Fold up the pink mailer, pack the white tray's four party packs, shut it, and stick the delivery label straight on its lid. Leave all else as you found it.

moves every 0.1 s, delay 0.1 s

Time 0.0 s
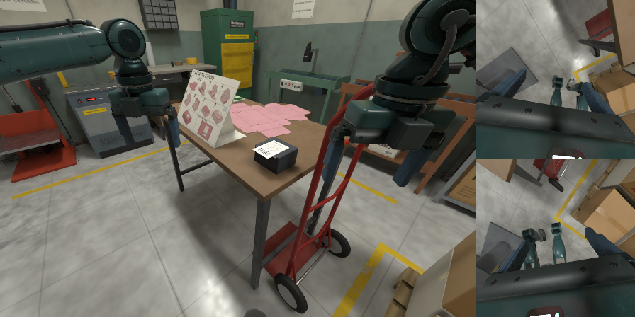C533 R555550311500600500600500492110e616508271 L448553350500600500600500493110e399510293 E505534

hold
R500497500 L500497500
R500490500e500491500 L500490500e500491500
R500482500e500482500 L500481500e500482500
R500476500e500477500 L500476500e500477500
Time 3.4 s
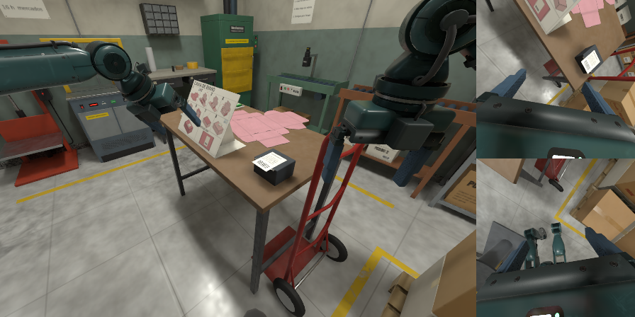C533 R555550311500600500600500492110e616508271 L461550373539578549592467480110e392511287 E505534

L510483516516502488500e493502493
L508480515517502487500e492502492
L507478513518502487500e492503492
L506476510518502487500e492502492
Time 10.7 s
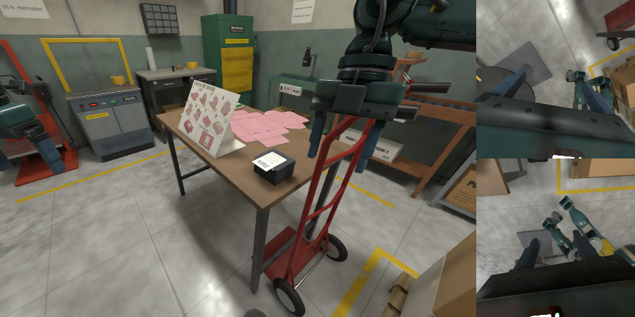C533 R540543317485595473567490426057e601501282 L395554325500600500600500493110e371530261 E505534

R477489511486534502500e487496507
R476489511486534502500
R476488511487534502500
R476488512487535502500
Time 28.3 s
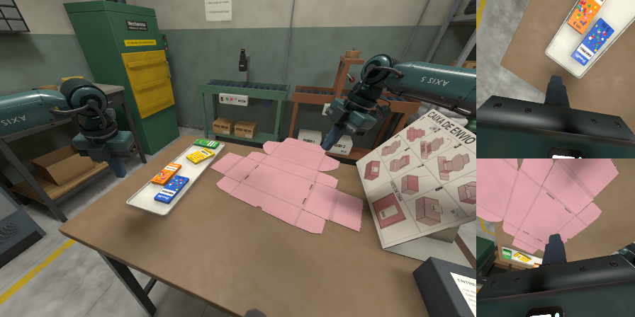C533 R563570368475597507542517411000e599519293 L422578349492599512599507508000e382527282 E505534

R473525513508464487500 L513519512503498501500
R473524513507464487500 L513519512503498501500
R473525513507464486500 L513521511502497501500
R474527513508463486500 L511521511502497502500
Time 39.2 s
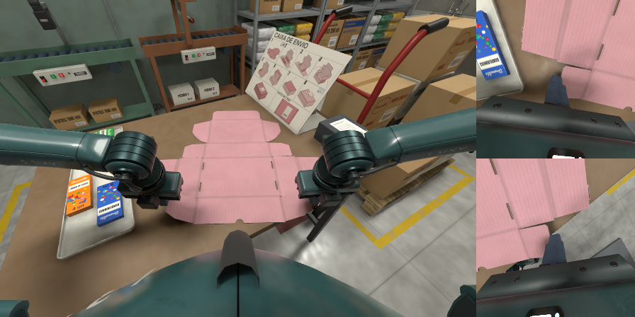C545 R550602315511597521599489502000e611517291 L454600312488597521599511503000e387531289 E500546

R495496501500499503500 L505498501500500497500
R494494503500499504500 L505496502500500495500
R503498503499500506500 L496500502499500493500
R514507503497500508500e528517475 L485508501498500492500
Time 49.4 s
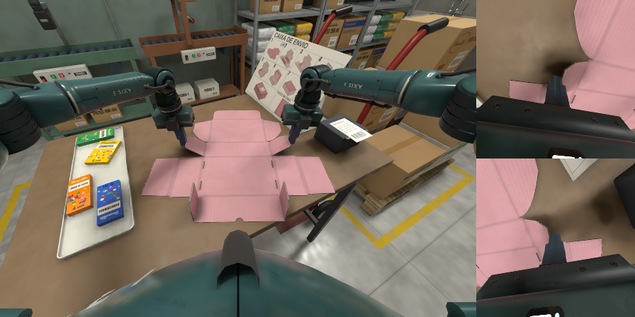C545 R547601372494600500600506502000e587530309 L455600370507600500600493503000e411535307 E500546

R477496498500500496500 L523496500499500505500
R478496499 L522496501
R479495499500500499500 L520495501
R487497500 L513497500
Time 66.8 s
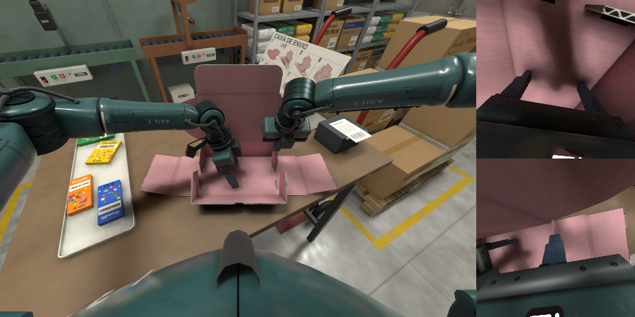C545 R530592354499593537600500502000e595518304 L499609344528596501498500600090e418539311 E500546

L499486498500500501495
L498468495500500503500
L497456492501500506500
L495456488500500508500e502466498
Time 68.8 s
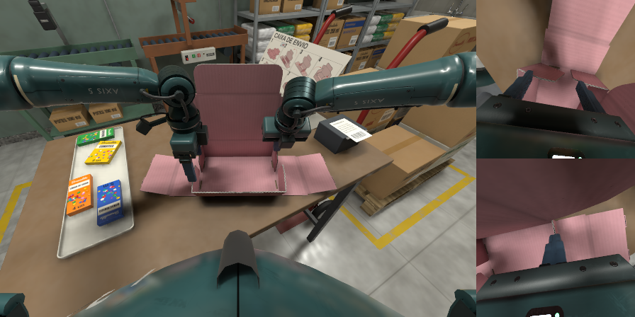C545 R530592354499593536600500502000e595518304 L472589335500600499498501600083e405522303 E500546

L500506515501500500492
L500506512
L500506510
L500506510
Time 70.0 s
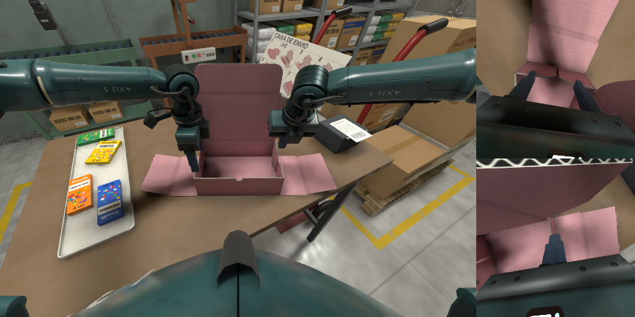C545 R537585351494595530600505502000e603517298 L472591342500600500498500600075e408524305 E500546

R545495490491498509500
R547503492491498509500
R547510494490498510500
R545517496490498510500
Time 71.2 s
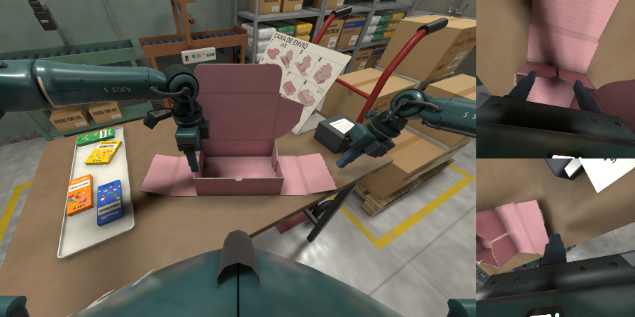C545 R578602344463593500593537502000e625532278 L472591342500600500498500600075e408524305 E500546

hold
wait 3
R499502502
R499503503
hold
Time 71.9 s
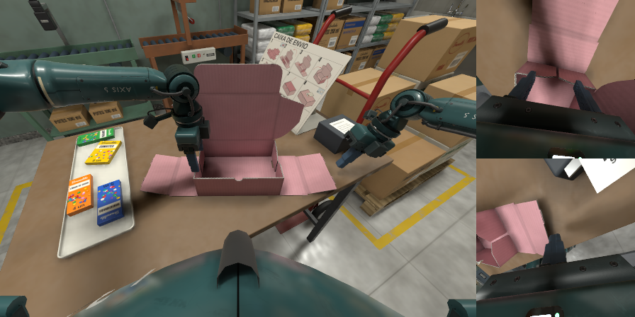C545 R578602345462593500593538502000e624532278 L472591342500600500498500600075e408524305 E500546

hold
R500501502
hold
R498506502
R494518501
R491525501
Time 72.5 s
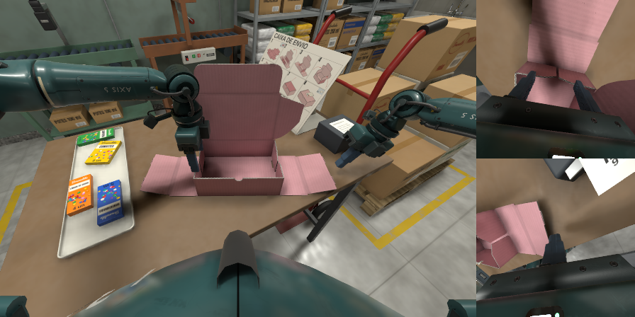C545 R577604345462593500593538502000e624533279 L472591342500600500498500600075e408524305 E500546

R489520501
R488510501499500502500
R488503501499500509500
R489499501500500515500
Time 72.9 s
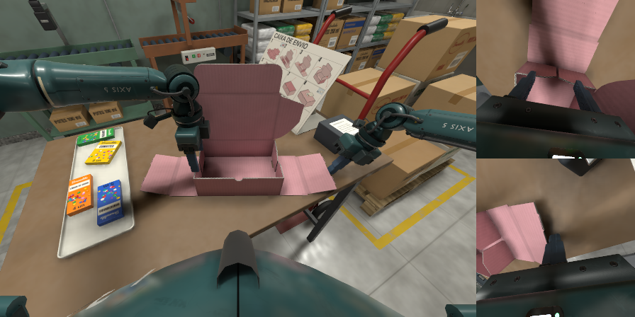C545 R573610345460592499592540502000e623536281 L472591342500600500498500600075e408524305 E500546

R489496501500500517500
R486493501499499516512e503516493
R484492501499499514500e502522494
R488493501499500510523e501522495
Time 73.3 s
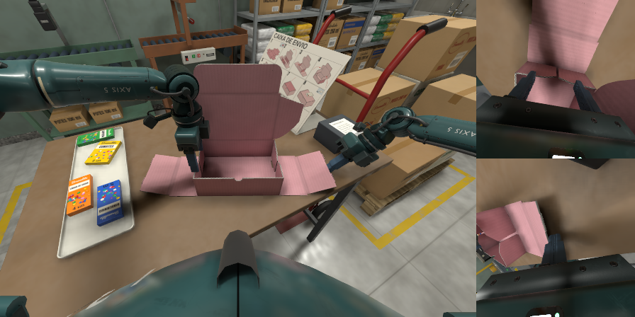C545 R568607345441580499580559502008e624543278 L472591342500600500498500600075e408524305 E500546

R489494501e500511498
R487494501500500501522e499503501
R483493501e498499504
R478492501500500500521
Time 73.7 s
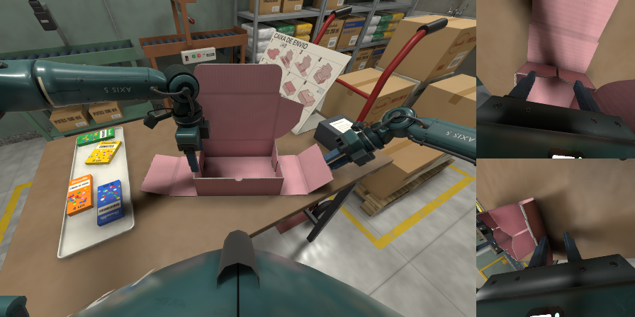C545 R564604345436577499577564501039e624545278 L472592342500600500498500600075e408524305 E500546

R476493501
R476493501500499500519
R474491501
R470490500499500500511
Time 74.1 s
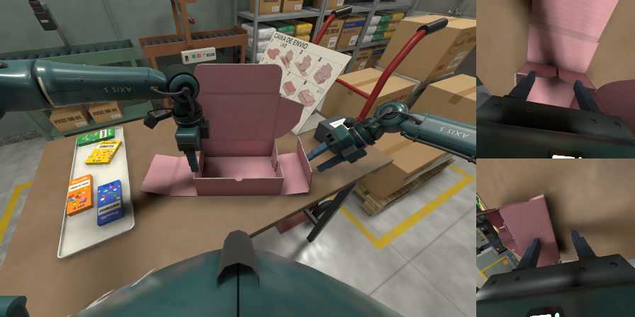C545 R555600345436577499576564501069e623545281 L472592342500600500498500600075e408524305 E500546

R467489500
R463490500
R459491500500499499500
R458492500e484492521
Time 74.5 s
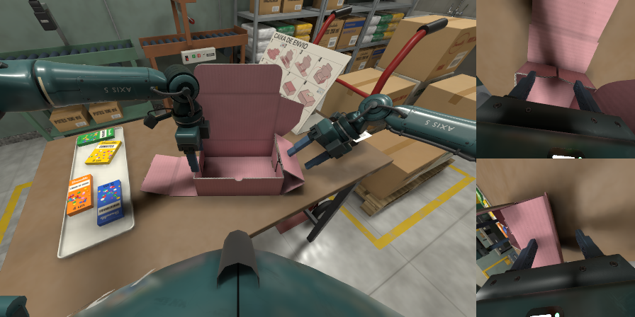C545 R541595344435576499576565501075e618544286 L472592342500600500498500600075e408524305 E500546

R460492501500499497500e483489521
R468492501500500496500
R482496501
hold
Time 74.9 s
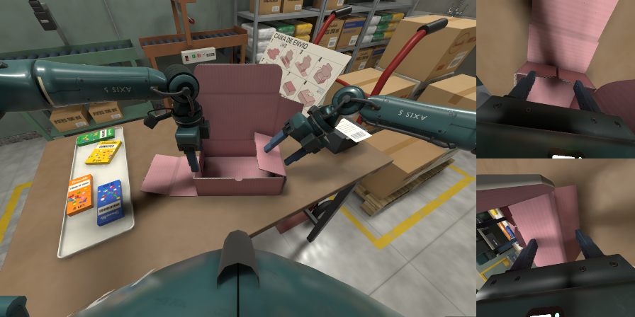C545 R526591344438579499579562502075e613540293 L472591342500600500498500600075e408524305 E500546

hold
hold
hold
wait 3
R499506502500500493495
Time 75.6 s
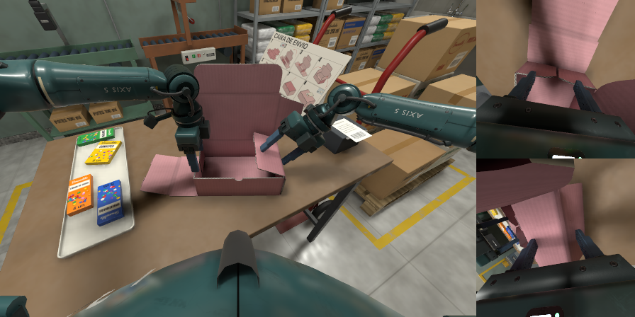C545 R526591344438579499579562502075e613540293 L472591342500600500498500600075e408524305 E500546

R499510502500500486483
R499512502500500483500
R503514502500500483480
R505517502500500482500
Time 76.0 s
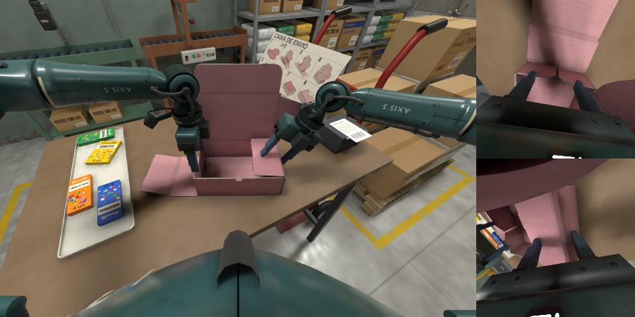C545 R526594344457590500590543502051e607536298 L472592342500600500498500600075e408524305 E500546

R505520502499500481493
R505524502499500480500
R504526502500500480500
R504528501500500481500 L499511503
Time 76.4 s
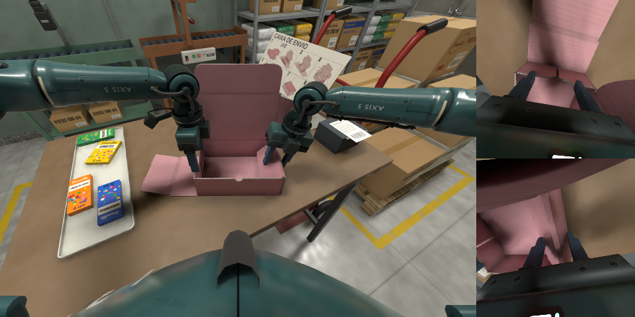C545 R528602344483599500598517502044e598533305 L472591342500600499498501600076e408524305 E500546

R503526502501500482484 L499506503
R503516502508501488500 L499503503
R503505502515501495479 L499501502
R504499501515500500500 L499500501
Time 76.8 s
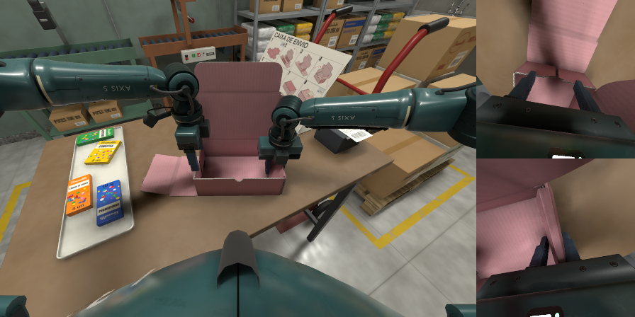C545 R530609344500599511600499501020e593531307 L472591342500600500498500600075e408523304 E500546

R502498501512499501500e508492495
R501498501510500500500
R502498501510500500492
R502499500510500500492
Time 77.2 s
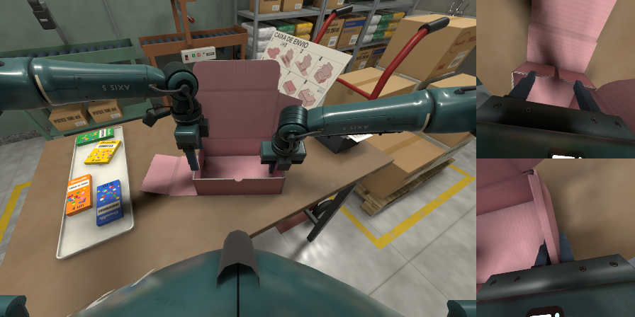C545 R531608344500596526600500501010e596529305 L472591342500600500498500600075e408523304 E500546

R501498501511500500495
R501497502512500500495
R501497502512499501500
hold
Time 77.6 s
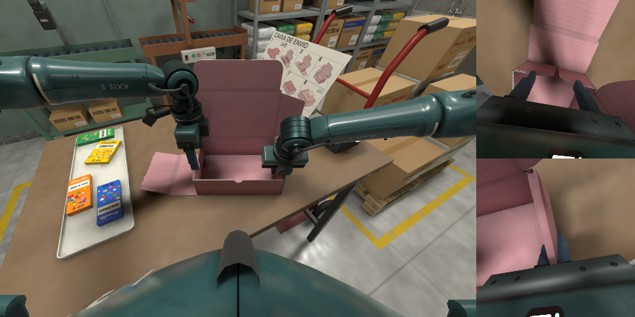C545 R531607344500593536600499500009e597529304 L472590342501600501499499600074e408523304 E500546

L499506501
hold
hold
R500504503507498501508
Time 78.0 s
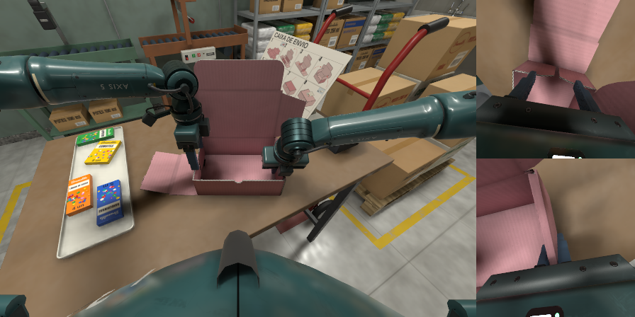C545 R531607344500593537600499500008e597529304 L472590342501600501498499600074e407523304 E500546

R500511503
R501519503506499500500
R501526500504499500508
R502526498
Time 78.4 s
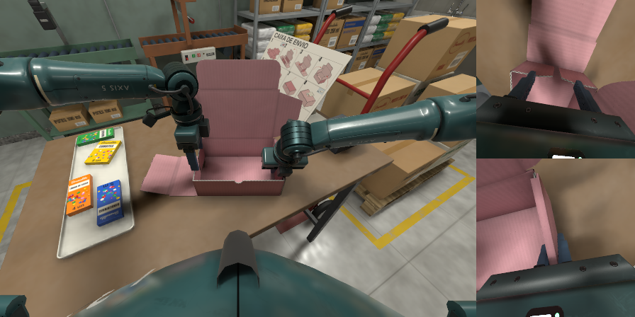C545 R531609346500591540600500501010e597530305 L472590343500600501498499600075e408523305 E500546

hold
hold
hold
hold
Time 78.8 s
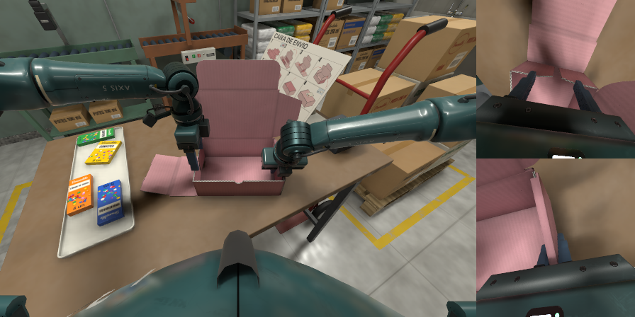C545 R531609346500592540600500501009e597530305 L472590343500600500498500600075e408524305 E500546

R501518498503499500490 L500489502
R501513498 L498476501500501500460
R501512498 L485473499501505499460
L471482495502511498460e470492480
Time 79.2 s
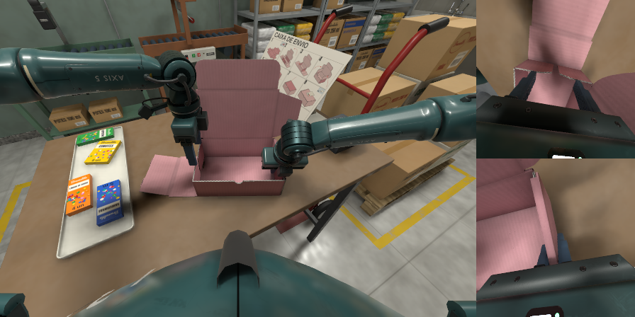C545 R530608345499592539600500502009e597530304 L469583342501600501501499600064e405520302 E500546

L462492496504522496460e462499474
L461499498506531494460
L461506500506535493460
L462510501507536493462
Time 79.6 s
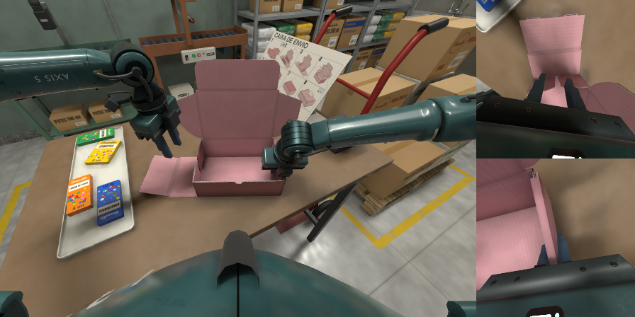C545 R531609345499592539600500502009e597530304 L455581340509599506533491594033e393521293 E500546

L464514502507537494500
L465516503507537494500
L466520504507537493500
L467523503507537493500
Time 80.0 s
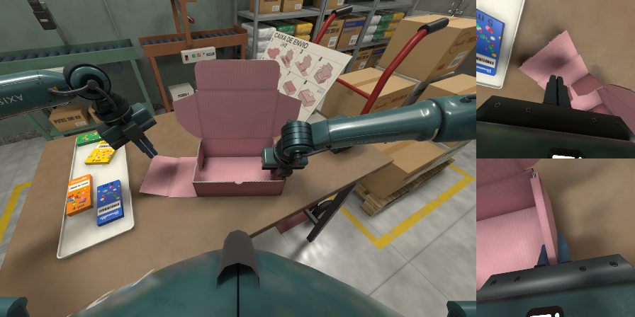C545 R531609345499592539600500502009e598530304 L438588341524597508578475558000e378531278 E500546

L469525503507536494500e491512486
L472526503507535494500
L478522503506529495500
L484517502504522496500
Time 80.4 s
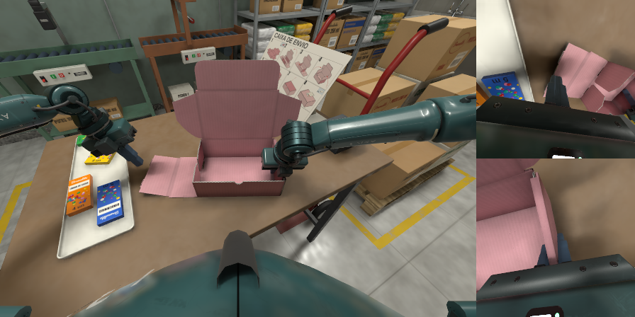C545 R531609345499592539600500502009e598530304 L426598342536593503593464513000e375536273 E500546

L492509502502512498500
hold
hold
hold
L500500500
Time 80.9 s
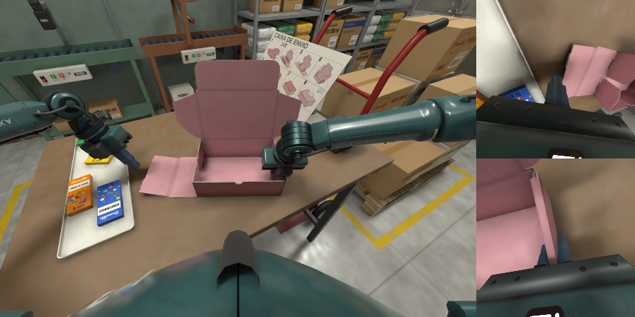C545 R531609345499592539600500502009e597530304 L424600343538593501593462502000e375538273 E500546

L501502500
L503513498
L506523497
L508522497
L510513500500500499500
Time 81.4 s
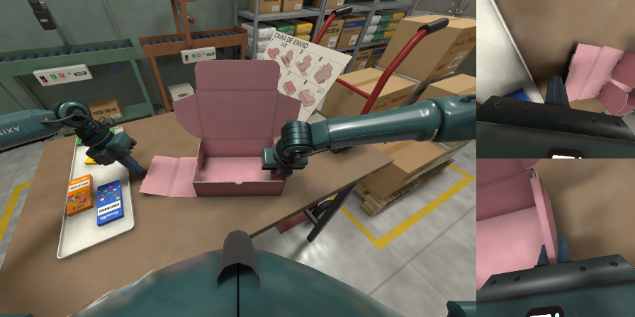C545 R531609345499592539600500502009e598530304 L426607342538593501593462502000e376540274 E500546

L511504500500500493500
L511498501500500487500
L510495501500500484500
L511493501501500484512
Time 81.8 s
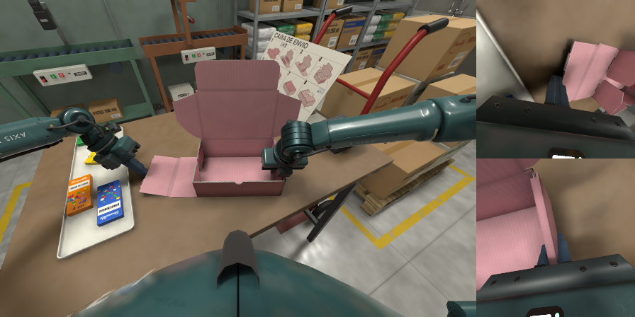C545 R531609345499592539600500502009e598530304 L430607342551586501586449502000e376542273 E500546

L513492500501500486500
L513492500500500489524
L512492501
L513492501500500498522
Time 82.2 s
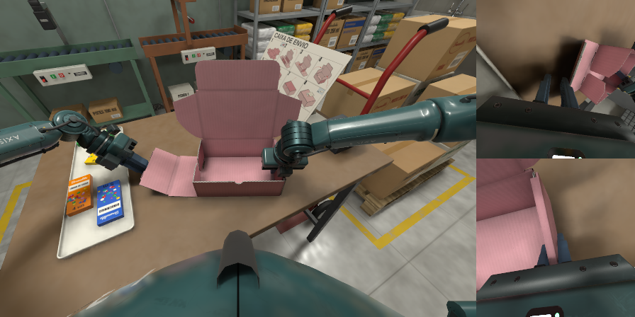C545 R531609345499592539600500502009e598530304 L435604342564577502577436502026e375544272 E500546

L516492501e502494505
L518492501500500500521
L523492501
L525492501500500500519
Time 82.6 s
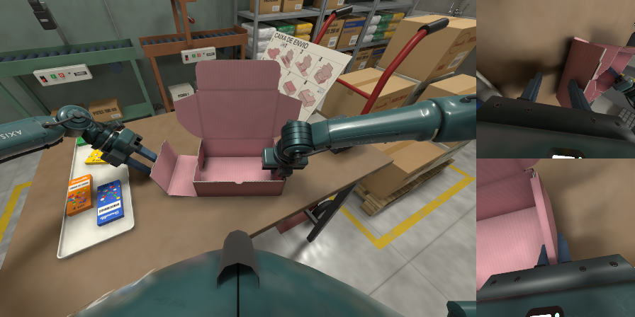C545 R531609345499592539600500502009e598530304 L442600342564576502576436502056e376542274 E500546

L526491501
L528490501500501500510
L532489501
L535489501
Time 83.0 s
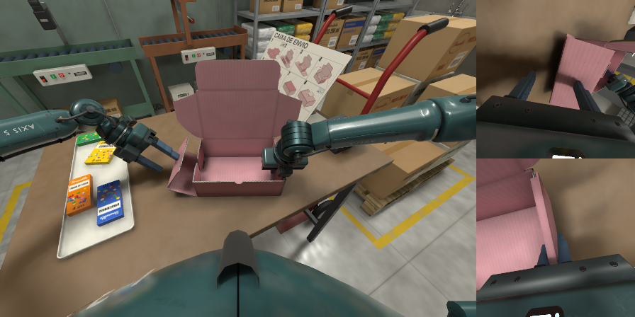C545 R531609345499592539600500502009e598530304 L453595342565576502576435501074e379541278 E500546

L539489501
L541491502e516493522
L540491502500500502500
L536490502500499504500
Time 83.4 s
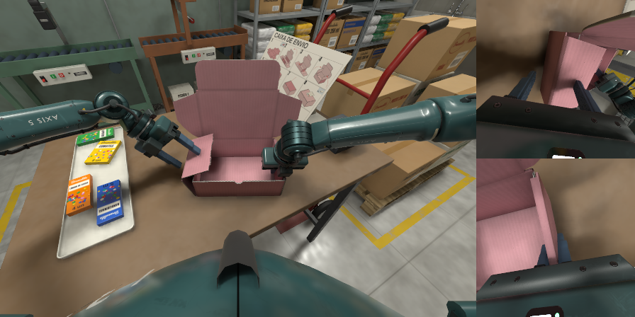C545 R531608345499592539600500502009e598530304 L470590343564577502577436501075e384538287 E500546

L522494501
L508498501500500501500
hold
hold
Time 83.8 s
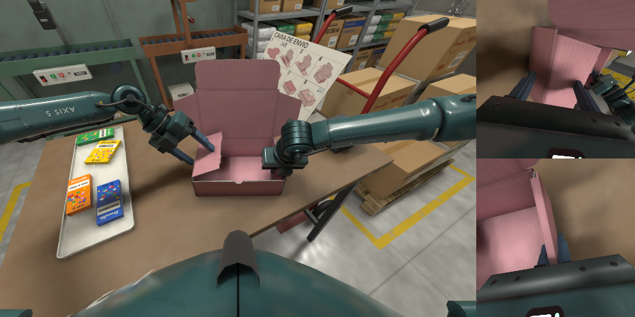C545 R531608345499592539600500502009e598530304 L476588343562579502579438502075e388536290 E500546

hold
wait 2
L500502502
hold
hold
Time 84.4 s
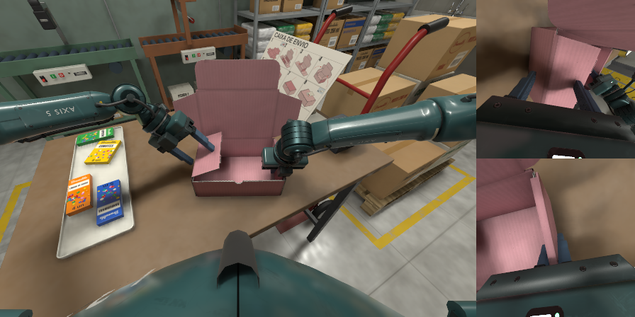C545 R531608345499592539600500502009e598530304 L475589343562578502578438502075e388537290 E500546

hold
L502505501499500507495
L502508501499500514483
L501511501500500517500
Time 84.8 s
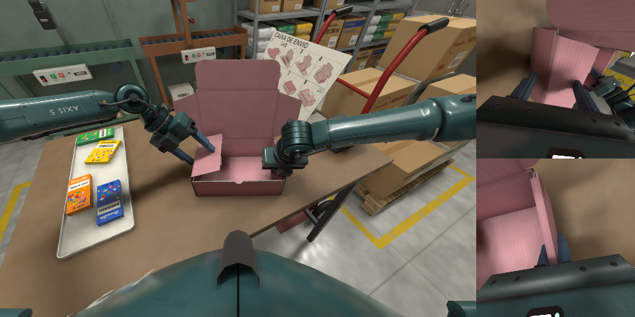C545 R531608345499592539600500502009e598530304 L476590343554584501584446502062e390534293 E500546

L497513501500500517484
L495516500499500518500
L494517500499500519494
L494521500499500520500
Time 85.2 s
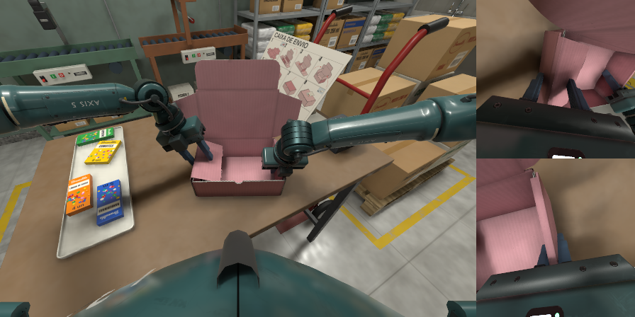C545 R531608345499592539600500502009e597530304 L474596343531595501595469502044e397530299 E500546

L495523501500500520500e527491517
L497525501500500520500e531494518
L497523501501500518484e528497515
L497515501507500512500e515495507
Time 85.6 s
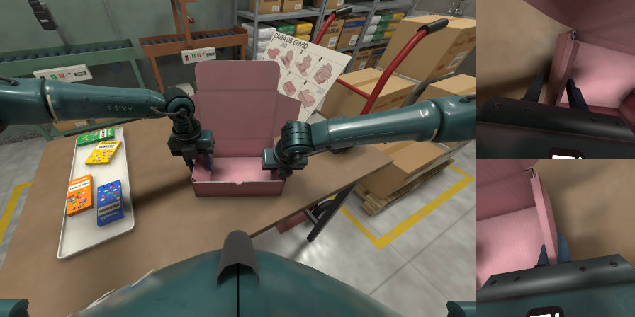C545 R530609345499592539600500502009e597530304 L473606343504600501600496502035e409528305 E500546

L496506502514500505479e499491498
L496501501515500501500
L495499501512500500500
L497498502511500500500
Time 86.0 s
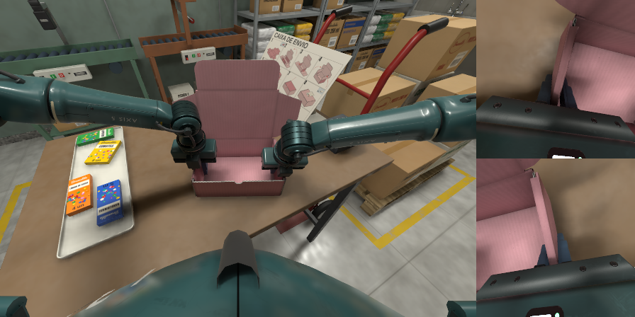C545 R530608345499592539600500502009e597530304 L472606343500598518600500502016e409525305 E500546

L496498502510500500492
R502512499 L496498502510500500485
L498497502510500500500
L498496503511500500500
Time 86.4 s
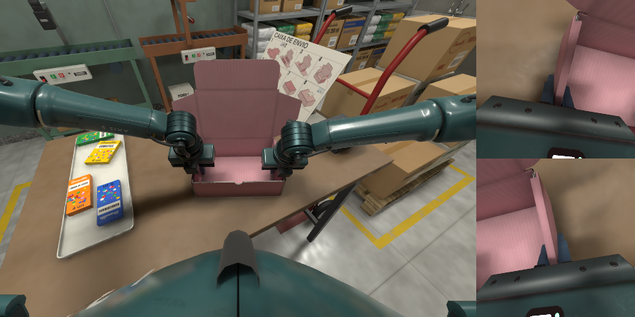C545 R530608345498591541600500503009e598530304 L471606343499595532600500503009e406524304 E500546

L498496503512501500500
hold
hold
hold
